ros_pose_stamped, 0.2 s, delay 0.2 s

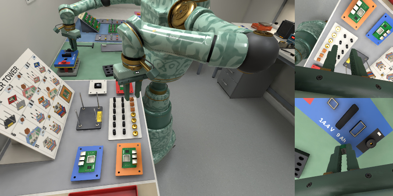R 505 -306 996, 0 0 -100, 74 -67 0, 12. L 292 391 1125, 0 -1 -100, 98 19 0, 28. Base. Camera 407 806 1488, -29 -70 -65, -95 31 9
right_pose: {position: {x: 0.5047, y: -0.3063, z: 0.9962}, orientation: {x: 0.913, y: 0.407, z: -0.002, w: 0.000}}
right_gripper: {position: 0.0117}
left_pose: {position: {x: 0.2923, y: 0.3913, z: 1.1246}, orientation: {x: 0.635, y: 0.772, z: -0.002, w: 0.001}}
left_gripper: {position: 0.0277}
base: {forward: 0.0000, left: 0.0000, turn_left: 0.000}

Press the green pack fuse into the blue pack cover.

right_pose: {position: {x: 0.5442, y: -0.2607, z: 1.0088}, orientation: {x: 0.766, y: 0.643, z: -0.002, w: -0.004}}
right_gripper: {position: 0.0005}
left_pose: {position: {x: 0.2921, y: 0.3913, z: 1.1246}, orientation: {x: 0.635, y: 0.772, z: -0.003, w: 0.002}}
base: {forward: 0.0001, left: -0.0001, turn_left: 0.000}
